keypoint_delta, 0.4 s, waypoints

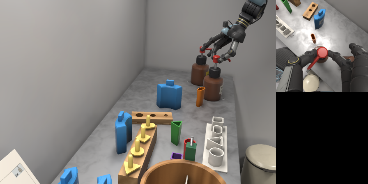R 401 400 1282, -55 82 -17, -37 -6 93, 27, tips 0 -25 176, 30 94 176, 0 25 179, -30 94 177. Base. Camera 623, 0 42 91, 100 -1 0

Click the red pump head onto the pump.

R499514500495499515507501486t500521492i500500500m500468486r500500500 B500500500
